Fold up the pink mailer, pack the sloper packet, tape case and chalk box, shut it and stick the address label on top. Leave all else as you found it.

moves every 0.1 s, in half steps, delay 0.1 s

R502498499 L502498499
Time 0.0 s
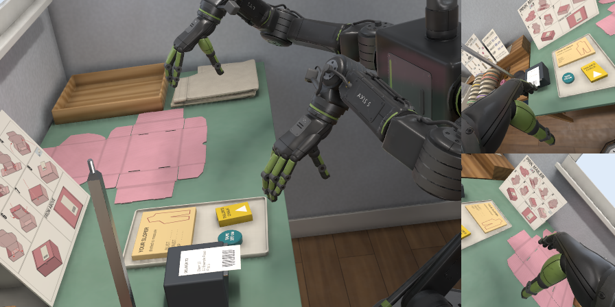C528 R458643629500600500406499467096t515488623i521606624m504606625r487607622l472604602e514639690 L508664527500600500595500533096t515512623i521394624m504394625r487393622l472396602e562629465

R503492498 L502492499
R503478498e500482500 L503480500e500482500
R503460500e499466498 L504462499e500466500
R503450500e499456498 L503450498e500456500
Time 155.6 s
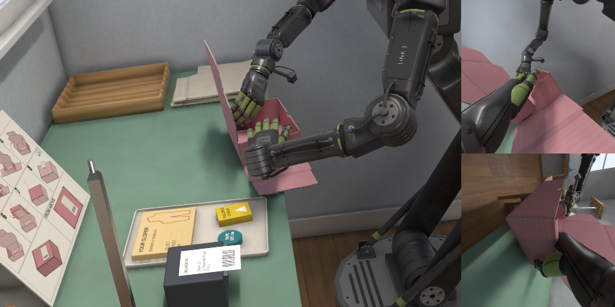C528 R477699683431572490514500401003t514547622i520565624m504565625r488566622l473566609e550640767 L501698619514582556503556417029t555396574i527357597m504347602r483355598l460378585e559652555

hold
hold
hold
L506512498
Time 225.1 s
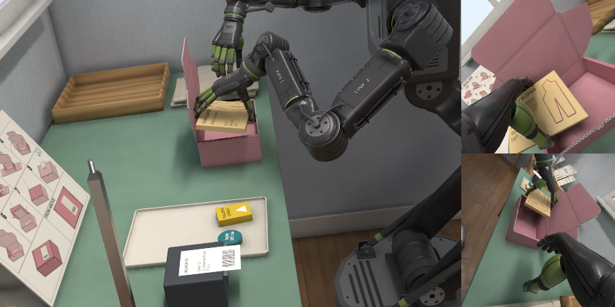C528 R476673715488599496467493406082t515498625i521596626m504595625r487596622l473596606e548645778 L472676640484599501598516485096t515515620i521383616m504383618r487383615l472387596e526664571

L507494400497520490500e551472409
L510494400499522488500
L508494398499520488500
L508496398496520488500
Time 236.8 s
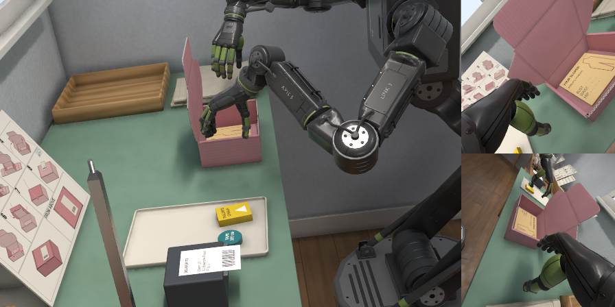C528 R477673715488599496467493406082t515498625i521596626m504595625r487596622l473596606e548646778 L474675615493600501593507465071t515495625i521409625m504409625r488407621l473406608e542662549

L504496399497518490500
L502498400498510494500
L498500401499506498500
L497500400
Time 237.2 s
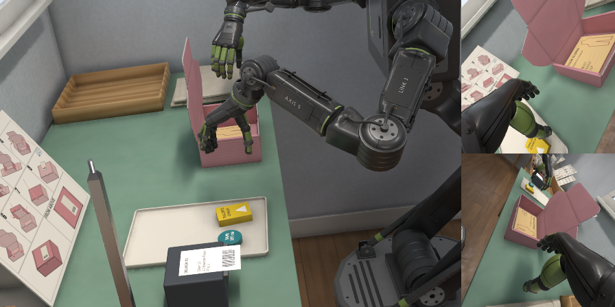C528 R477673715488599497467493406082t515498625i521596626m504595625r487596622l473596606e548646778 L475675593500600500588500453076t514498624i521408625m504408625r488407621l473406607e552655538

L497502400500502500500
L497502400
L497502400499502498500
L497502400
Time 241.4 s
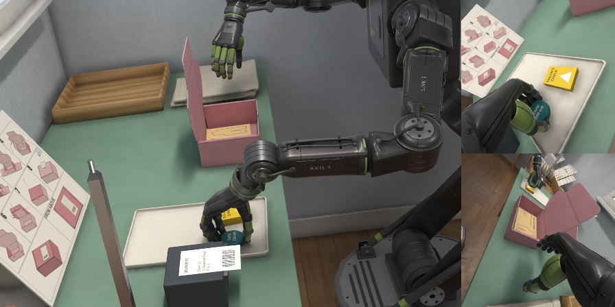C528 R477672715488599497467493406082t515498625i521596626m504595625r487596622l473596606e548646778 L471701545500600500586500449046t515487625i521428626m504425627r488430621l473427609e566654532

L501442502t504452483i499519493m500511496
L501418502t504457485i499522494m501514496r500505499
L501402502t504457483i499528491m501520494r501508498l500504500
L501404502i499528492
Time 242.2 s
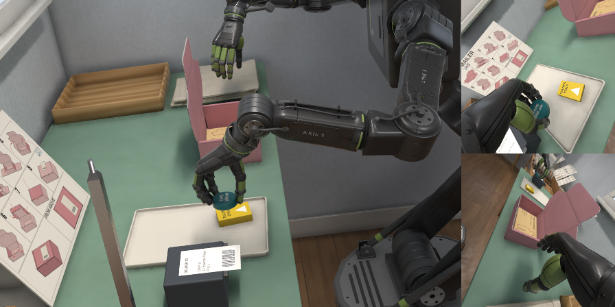C528 R477673715488599497467493406082t515498625i521596626m504595625r487596622l473596606e548646778 L471677545500600500586499449043t517482624i522427625m504424626r488430621l473431609e563647530

L502498509
L503496548501502502500
L506494588501506502500
L508492607500506500500
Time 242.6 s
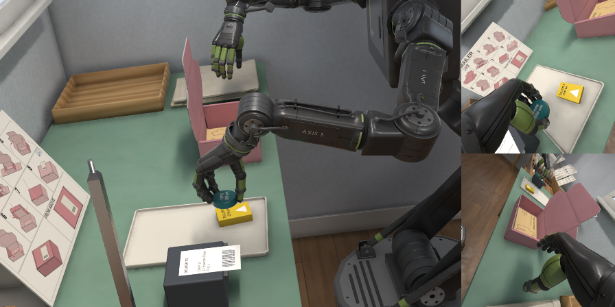C528 R477673714488599497467493406082t515498625i521596626m504595625r487596622l473596606e548646778 L471677549500600500586500448043t516483624i522427625m504424626r487431621l473431609e563647530

L509492611500506500500e483510510
L509492608501506502500t500462488i498520495m501515496r501504499
L509492608501506502500t500463488
L509494608502506499500t500465489i499519495m501514496
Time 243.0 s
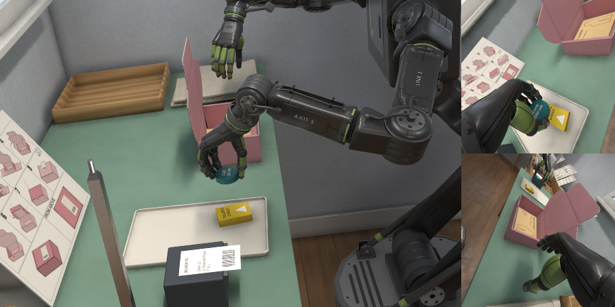C528 R476672715488599497467493406082t515498625i521596626m504595625r487596622l473596606e548645778 L473676572500600500583500445043t516483624i522427625m504424626r487430621l473431609e560650532

L508492610502506499500t501461487i499522494m501516496
L508496610i499521494m501515496
L505500609501504502500t500467490i499518495m500514496
L502500606501504502500t500465489i499519495
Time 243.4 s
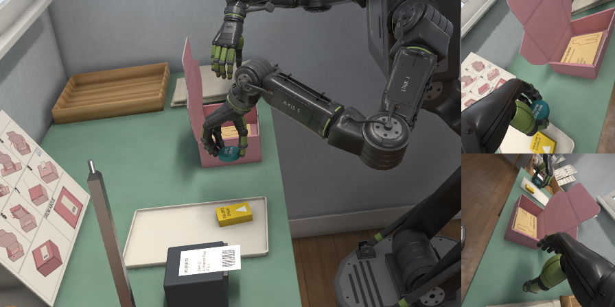C528 R476673715488599497467493406082t515498625i521596626m504595625r487596622l473596606e548645778 L475675595501600500581499442043t516483624i521427625m504424626r488430621l473431609e550655539

L501500607501504502500t500466490
L501502607500504500500t500467490i499518495
L502502609500504500500m501514496
L502502606
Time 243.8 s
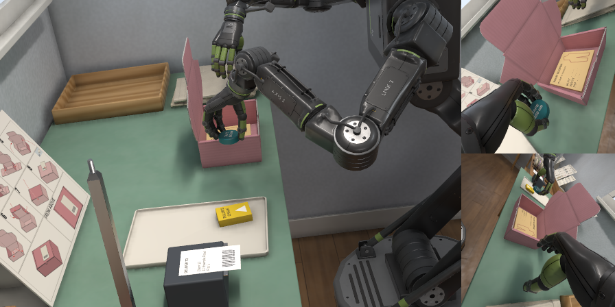C528 R477673715488599497467493406082t515498625i521596626m504595625r487596622l473596606e548645778 L475676618500600500579500439043t516483624i522427625m503424626r488430621l473431609e538660551

L502502606503504500500
L502502606
L502502606501504502500
L501502607
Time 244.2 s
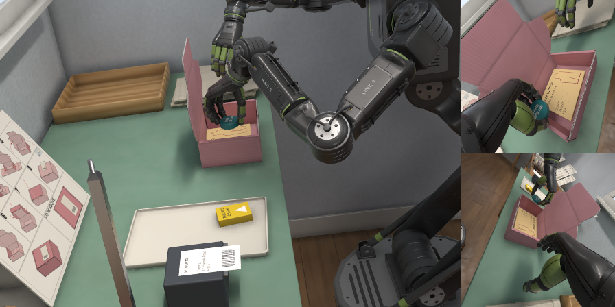C528 R477673715488599497467493406082t515498625i521596626m504595625r487596622l473596606e549645778 L475676642500600500578500437043t515483624i522427625m504424626r488430621l473431609e528663567

L502502606500504500500
L502500606500504500500t501462488i499520495m501515496
L502506599t501458485i499522494m501516495
L502536559501502502500t502454483i498524493m501517495r501505499e496510541
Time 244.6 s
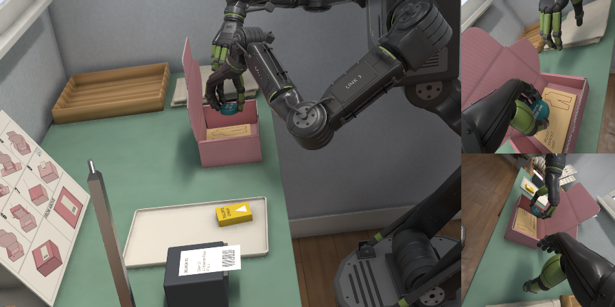C528 R476673715488599497467493406082t515498625i521596626m504595625r487596622l473596606e549645778 L475677665501600500576499435043t515483624i522427625m504424626r488430621l473431609e520663585

L503568518
L504578495
L504566495t503457484i499523493
L502550496t501465489i499519495m501514496r500504499
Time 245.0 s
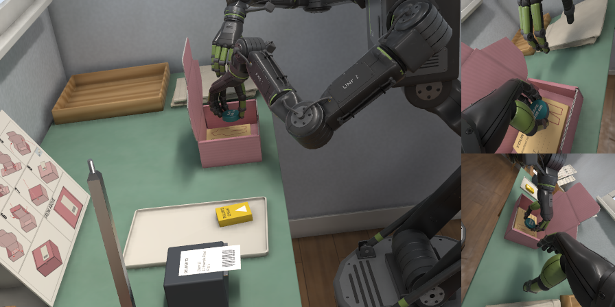C528 R477673715488599497467493406082t515498625i521596626m504595625r487596622l473596606e548646778 L475689673500600500576500435042t515483624i521427625m504424626r488430621l473431609e522667590

L503534498t501467490i499517495
L502516499
Lr501504499
hold
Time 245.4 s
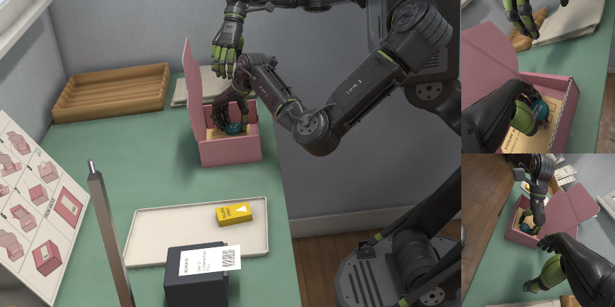C528 R477673715488599496467493406082t515498625i521596626m504595625r487596622l473596606e548646778 L475697673500600500576500435043t515483624i521427625m504424626r487430621l473431609e524671589

hold
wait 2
L504500495
hold
L502498496
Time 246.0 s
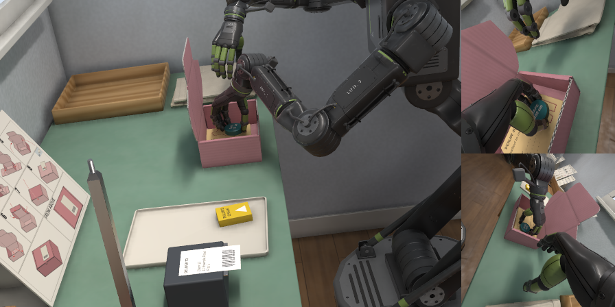C528 R477673715488599496467493406082t515498625i521596626m504595625r487596622l473596606e548646778 L475697673500600500576500435043t515483624i521427625m504424626r487430621l473431609e524671589

Li499517496
hold
Lt501474494i499513497m500510497r500503500
Lt500491499i500505499m500504499r500501500
Lt500501500i500499500m500499500r500499500l500499500
Lt500503500i500497500m500497500r500497500l500496500
Lt500504500i500495500m500495500r500495500l500494500
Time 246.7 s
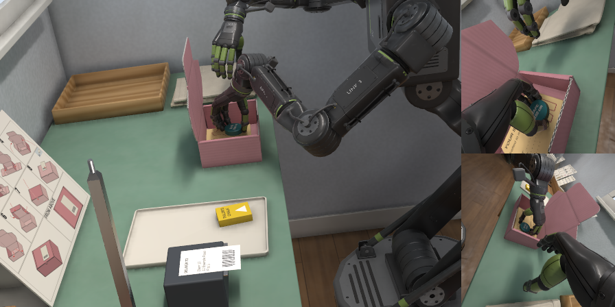C528 R477673715488599497467493406082t515498625i521596626m504595625r487596622l473596606e548646778 L475697673500600500576500435045t515485624i521426625m504423626r487430622l473431609e525671589

Lt500515499i500483500m500484499r501484500l500479499
Lt500512500i500486500m500488500r501484500
Lt500507500i500491500m500494500r500487500
hold
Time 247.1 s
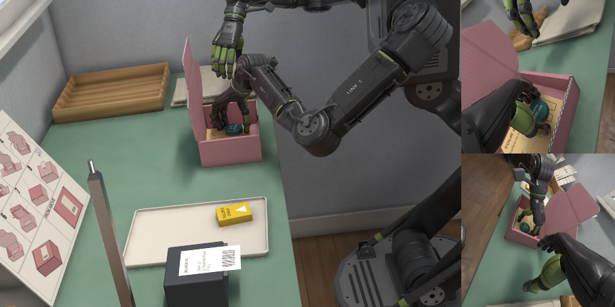C528 R476673715488599496467493406082t515498625i521596626m504595625r487596622l473596606e548646778 L475697673500600500576500435071t515496624i521412626m504410625r488416622l473412609e525671589

Lt500498500
L502494499
L502468499
L502436499
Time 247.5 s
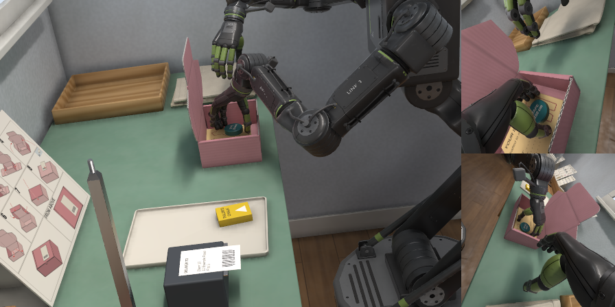C528 R477673715488599497467493406082t515498625i521596626m504595625r487596622l473596606e548646778 L475697673500600500576500435071t515496624i521410625m504410626r487410622l473409608e525671589

L499414498
L501412492500498500500
L502438453500490500500
L501474412500482500500
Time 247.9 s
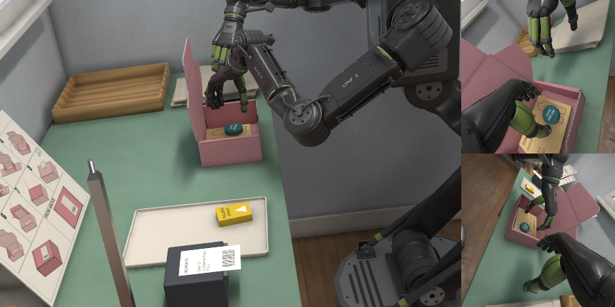C528 R476673715488599496467493406082t515498625i521596626m504595625r487596622l473596606e548646778 L475680671500600500576501436071t515496624i521410625m504410626r487410622l473409608e520665590

L501492389500476500500
L503492388500476500500e528498421
L502492390499476498500e529494423
L502492393499478498500
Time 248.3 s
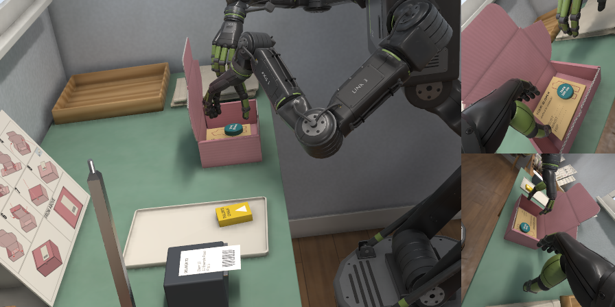C528 R477672715488599497467493406082t515498625i521596626m504595625r487596622l473596606e548646778 L475678648499600500586501450071t515496624i521410625m504410626r487410622l473409608e524665575

L502494390499478498500
L501492389500476500500
L502492390500476500500
L502492390498476501500
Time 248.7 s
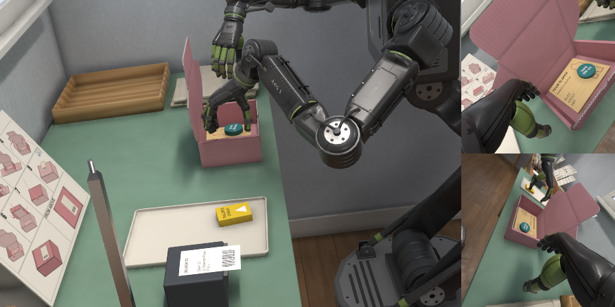C528 R477673715488599496467493406082t515498625i521596626m504595625r487596622l473596606e548646778 L475677625500600501594500466071t515496624i521410625m504410626r487410622l473409608e533663559

L502494390497476500500
L501494392499478498500
L499496390500476500500
L499498390500472500500
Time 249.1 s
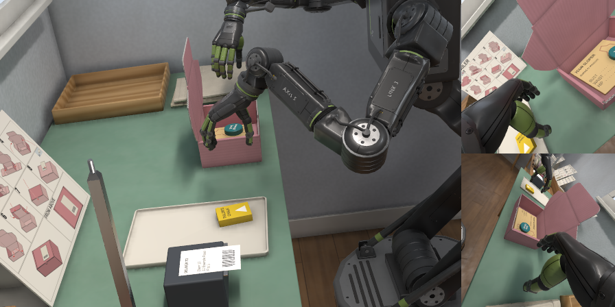C528 R477673715488599496467493406082t515498625i521596626m504595625r487596622l473596606e548646778 L475676602500600500598500482071t515496624i521410626m504410626r487410622l473409608e544660546

L498502391500470500500
L496504392498470501500
L496506392497470500500
L497504400498470501500
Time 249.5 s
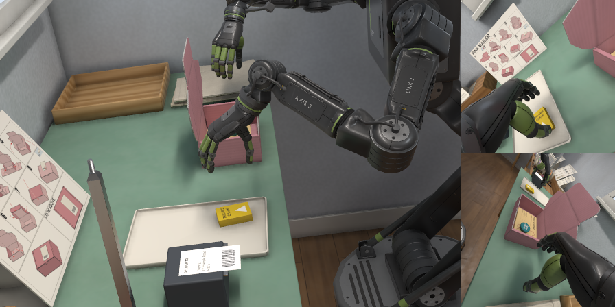C528 R477673715488599497467493406082t515498625i521596626m504595625r487596622l473596606e548646778 L474677578500600500600500504071t515496624i521410625m504410626r487410622l473409608e555656537

L497502437500480500500
L499500478
hold
L502498503
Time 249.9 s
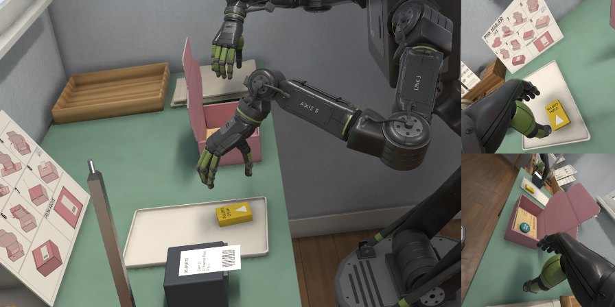C528 R477673715488599497467493406082t515498625i521596626m504595625r487596622l473596606e548646778 L473678567500600501599500516071t515496624i521410625m504410626r487410622l473409608e560653533

L504502502t500506500i500494500m500494500r500494500l499495498
L501522502t500515499i500485499m500485499r500486500l499488495e506500498
L500546503r500486500
L500556503
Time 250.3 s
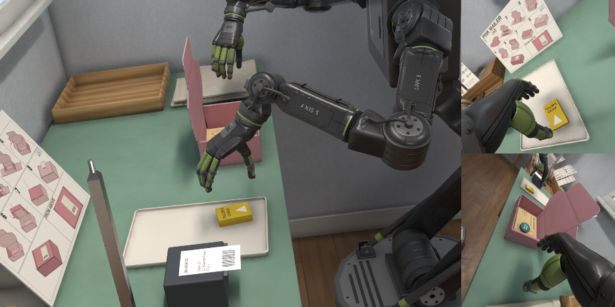C528 R477672715488599497467493406082t515498625i521596626m504595625r487596622l473596606e548646778 L473681568500600500599500516091t515506624i521400625m504400625r487401622l472401605e561653533

L501560504m500498500
L501562504
L502562503498502501500
L503554500
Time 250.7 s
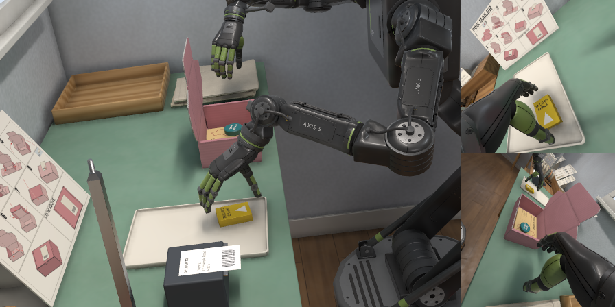C528 R477673715488599497467493406082t515498625i521596626m504595625r487596622l473596606e548646778 L472695568500600500599500516096t515511623i521395624m504396625r487395622l472397603e563657534

L503542500
L503524500
hold
hold
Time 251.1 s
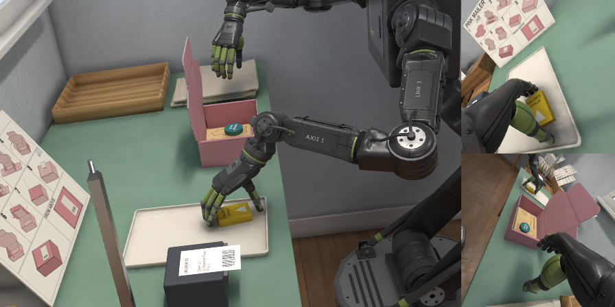C528 R477673715488599497467493406082t515498625i521596626m504595625r487596622l473596606e548646778 L472702568499600500599501516096t515511623i521395624m504396625r487395622l472397603e565660535

L500504500
L500508500m500499500
L503508500
Lm501498501
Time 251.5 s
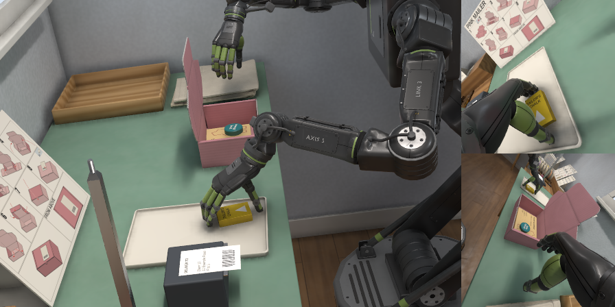C528 R477673715488599497467493406082t515498625i521596626m504595625r487596622l473596606e548646778 L472702568499600499599502516096t514512623i521395624m504397625r487395622l472397603e565660535

Lt501499500m501498501
Lm501498501
L503506500t501490502i500503501m500506501r500505500l500502501
L503500500t500483501i500509501m500512500r500511500l500506503
L503496500i500513501r500511500
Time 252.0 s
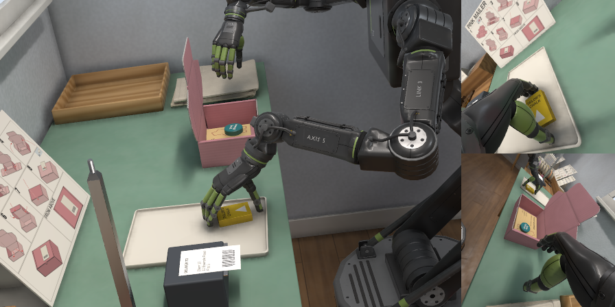C528 R477672715488599497467493406082t515498625i521596626m504595625r487596622l473596606e548646778 L472702568498600499599502516096t515510623i521396625m504397625r487396622l472397603e565660535

L502496499t500487500i500512500m500512500r500511500
Lt500488500i500510499m500512500r500511500
Lt500496500i500499499m500503500r500505500l500503501
L503496500t501478499i500506501m500503500r500501500l501508503
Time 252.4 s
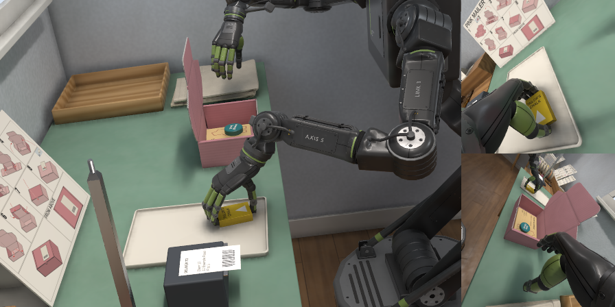C528 R476673715488599497467493406082t515498625i521596626m504595625r487596622l473596606e548646778 L472702568500600500599500516072t515496624i521410625m504410625r487410622l472403606e565660535

L503486500t502458494i499515501m500506500r501503500
L501470502t503448486i499525499m500512498r501505500
L500442500t502452487i499527499m501515498
L500418500i500528498m501516498
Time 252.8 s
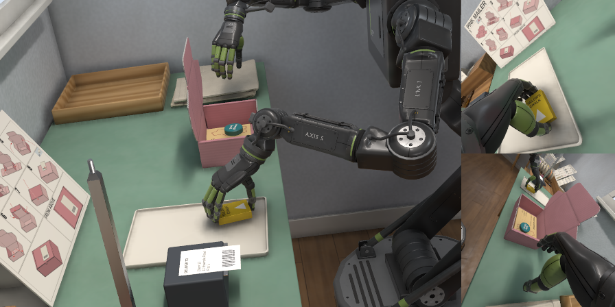C528 R477673715488599497467493406082t515498625i521596626m504595625r487596622l473596606e548646778 L472699568500600500599500516069t517492625i521408625m503408626r487409622l473410609e564659535

L500402500t501454487
L501404502
L503436500
hold
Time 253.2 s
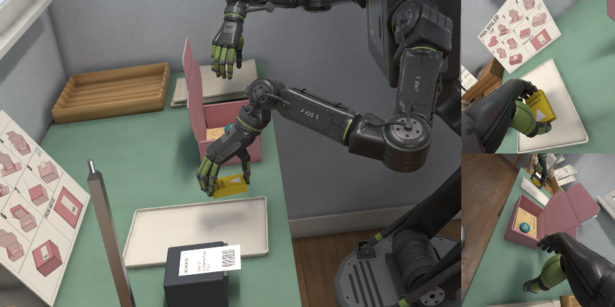C528 R477673715488599497467493406082t515498625i521596626m504595625r487596622l473596606e548646778 L472681568500600500599500515069t517491625i521408625m504408625r487408622l473411609e560654534

L502496499502498499500
hold
L501498502500500500500t500454487
hold
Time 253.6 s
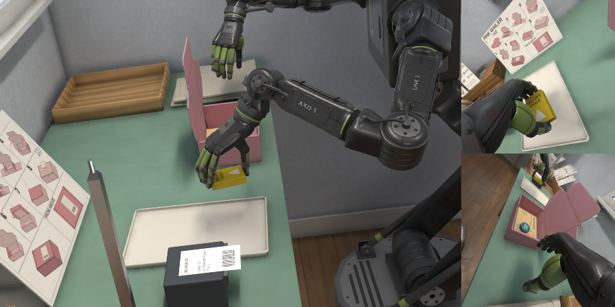C528 R477673715488599497467493406082t515498625i521596626m504595625r487596622l473596606e548646778 L472678568500600500599500516069t517491625i521408625m504408625r487408622l473411609e559653534

hold
L501498502
hold
L501498502
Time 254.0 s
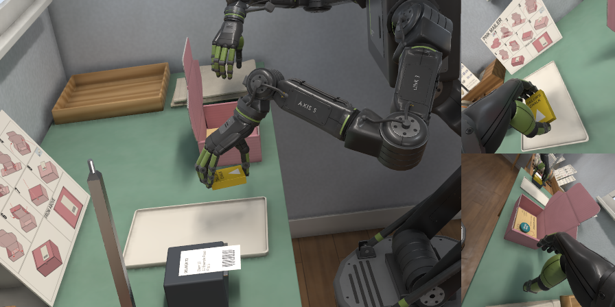C528 R477673715488599497467493406082t515498625i521596626m504595625r487596622l473596606e548646778 L472678569500600500599500516069t515491625i521408625m504408625r487408622l473411609e559653534

Li499526498
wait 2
Rt500489498i500512498m500513500r500512499l500509495 L505494534500516500500t501455488i499526499m501515498
Rt500481494i500524490m500520495r500524492l500519488 L508490567500530500500
Rt500473488i499527485m500532484r501530485l497526479 L510486583500536500500
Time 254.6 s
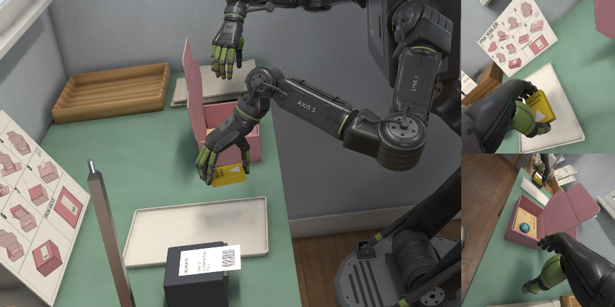C528 R477673714488599497467493406095t515492624i521603625m504602625r487603621l473600604e548646778 L473677573500600500600500508069t515492625i521408625m504408625r487408622l473411609e559654534

Rt501476484i499519487 L510486583500536500500
Rt498485488i500513489 L510488583501536502500
Rt499494493m500505495r500505495l499506494 L510492586500534500500
Rt500498497l499504495 L506496594502528499500
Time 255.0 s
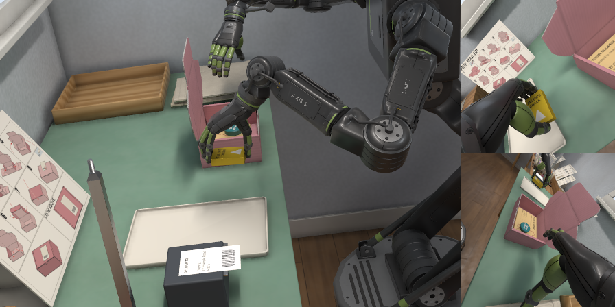C528 R476673715488599497467493406096t515465608i521627609m504629610r488628607l470622587e548646778 L475675591500600500598500482069t515491625i521408625m504408625r487408622l473411609e553656538

L502502602502522499500
L500504603501520502500
R498500504 L500504603501520502500
R481504527502504499500 L500504603502520499500
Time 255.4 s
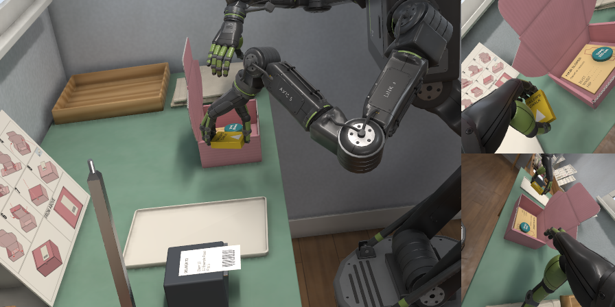C528 R476673715488599497467493406096t516464607i521629607m504630608r488630604l469625583e548646778 L475676613500600500594500465069t515491625i521408625m504408625r487408622l473411609e542661548

R460510553500506497500 L500504603500520500500e449508561
R447514565500508497500 L500504603501520502500e454504562
R444514565500508497500 L501504604501520502500
R440512550500508497500 L503502603500520500500
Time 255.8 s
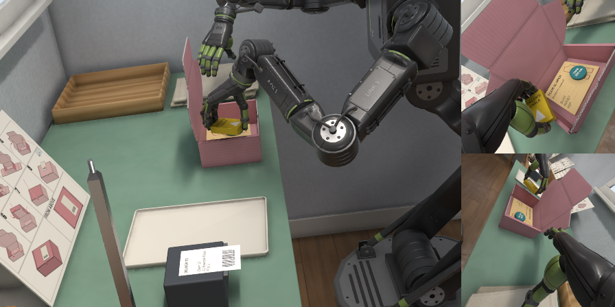C528 R467675726490600497462494408096t516464607i521629607m504630608r488630604l469625583e546646777 L474677635500600500587500451069t515491625i521408625m504408625r487408622l473411609e531663561

R437510533502506499500 L501508594500518500500
R428504507 L502538556503512500500
R427500483 L503568518
R453500448 L504576495
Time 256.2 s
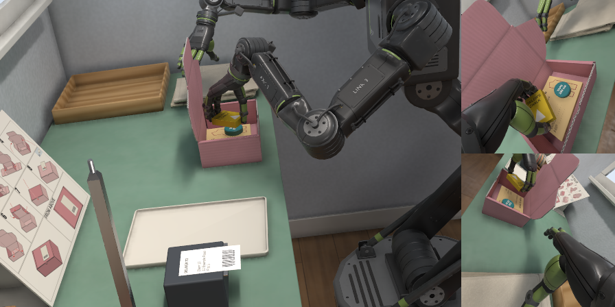C528 R452678732492600497459494409096t516464606i521629607m504630608r488630604l469625583e537646770 L474683652500600500581499442069t515491625i521408625m504408625r487408622l473411609e525665574

R482500426 L504566495
R500498447 L503548498
L504534499498500501500
R502498499 L502516499
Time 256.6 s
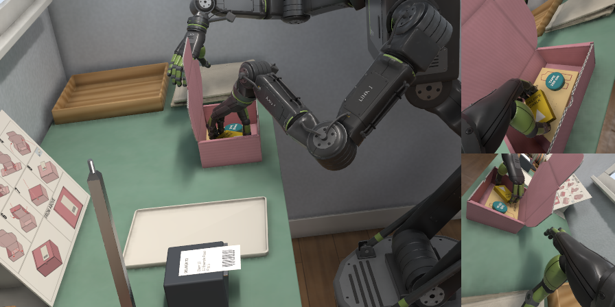C528 R448678721492600498459495409096t516464606i521629607m504630608r488630604l469625583e530647763 L474696651500600500581500442069t515491625i521408625m504408625r487408622l473411609e531672573

hold
L502498499
hold
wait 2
L502498496
